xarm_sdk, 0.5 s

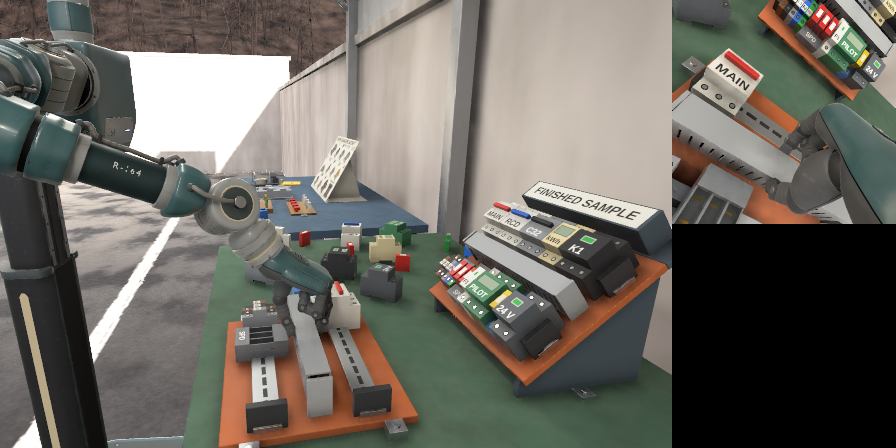R 509 -361 71, 0 -1 -100, 99 15 0, 16, tips 15 25 124, 15 68 125, 6 45 62, -10 43 56, -22 42 51. Base. Camera 516 -928 390, 7 96 -27, 100 -7 0
arm.set_servo_cartesian([508.9, -360.7, 71.5, 179.9, 0.3, 98.4])
arm.set_gripper_position(141)
arm.move_thumb(14.6, 25.3, 124.2)
arm.move_index(14.7, 67.7, 125.2)
arm.move_middle(6.4, 44.8, 62.4)
arm.move_ring(-9.8, 42.7, 55.8)
arm.move_little(-21.8, 41.9, 51.1)
base.move(0.0, 0.0, 0.0)

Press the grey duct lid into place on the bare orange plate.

arm.set_servo_cartesian([509.8, -360.9, 68.7, 179.9, 0.4, 98.3])
arm.set_gripper_position(158)
arm.move_thumb(14.2, 23.5, 124.3)
arm.move_index(14.5, 69.4, 125.3)
arm.move_middle(6.4, 44.8, 62.3)
arm.move_ring(-9.9, 43.0, 55.6)
arm.move_little(-21.5, 41.9, 51.2)
base.move(0.2, -0.2, 0.0)
